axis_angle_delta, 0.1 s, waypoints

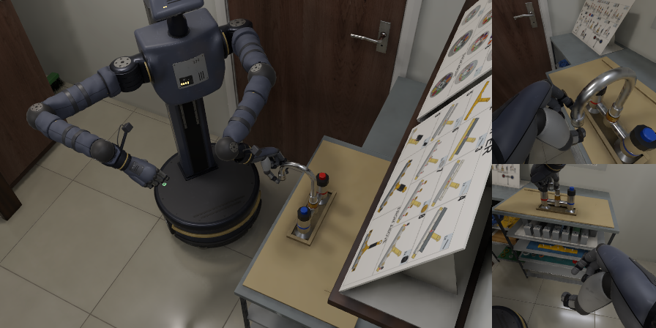R 459 -252 141, -23 44 -87, 88 47 0, 20, tips 15 22 124, 15 72 125, 6 43 74, -10 41 66, -21 39 59. L 664 97 167, 50 28 -82, 48 -88 0, 18, tips 13 -23 124, 15 -69 126, 7 -44 65, -10 -41 58, -21 -41 52. Base. Camera 1636 -370 1556, -59 21 -77, 41 91 -7

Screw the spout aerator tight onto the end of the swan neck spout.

right position: 0.0 0.0 0.0; rotation: -0.16 -0.68 0.71 0.3; gripper: 2.1; thumb: 0.0 -0.1 0.0; index: 0.0 -0.1 0.0; middle: 0.0 0.0 0.0; ring: 0.0 0.0 0.0; little: -0.1 0.0 0.0
left position: 0.0 0.0 0.0; rotation: 0.01 0.01 -1.00 1.5; gripper: 1.9; thumb: 0.1 0.0 0.0; index: 0.0 -0.1 0.0; middle: -0.1 0.0 0.6; ring: 0.0 0.1 0.6; little: 0.0 0.1 0.2
base: 0.0 0.0 0.0
